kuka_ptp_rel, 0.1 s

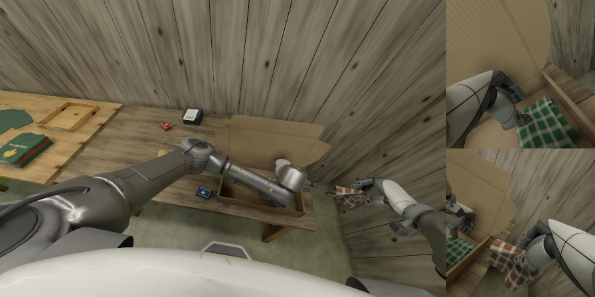R joints -47 88 -3 129 -31 -23 115, 406 -434 212, 31 14 -94, 95 -2 31, 2, tips 17 40 134, 25 59 136, 6 58 135, -12 56 132. L joints 60 0 -93 87 18 -85 111, 511 -220 76, 3 -7 -100, -100 1 -3, 34, tips 14 -26 134, 25 -76 136, 7 -76 135, -11 -77 131. Torso joints 839. Base. Head 9 52. Camera 128 7 731, 61 9 -78, 15 -99 0

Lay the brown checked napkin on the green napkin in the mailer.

R: PTP_REL {A1 -0.06, A2 0.06, A3 0.08, A4 0.03, A5 0.05, A6 -0.01, A7 0.02}
R: GRIP(0.0)
L: PTP_REL {A1 0.13, A2 0.01, A3 0.08, A4 0.20, A5 0.13, A6 -0.19, A7 0.01}
L: GRIP(35.8)
